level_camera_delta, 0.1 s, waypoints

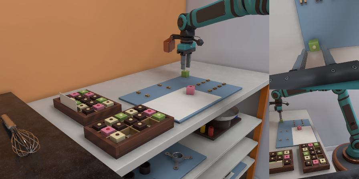R 259 303 1187, 0 100 0, -66 0 -75, 41. Camera 371, -1 34 94, 100 3 0

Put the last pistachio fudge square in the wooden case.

R499510499499501500500
